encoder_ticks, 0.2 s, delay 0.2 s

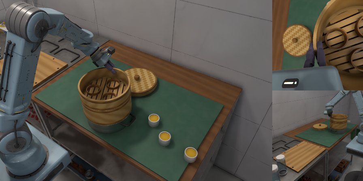R joints 18 23 28 115 -86 70 -75, 531 -89 210, 21 -65 -73, -95 -31 1, 7. Torso joints 480. Camera -89 -676 865, 59 44 -68, 58 -81 -3
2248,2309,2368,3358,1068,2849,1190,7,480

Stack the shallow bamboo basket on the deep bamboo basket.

2255,2311,2376,3358,1064,2852,1190,23,480
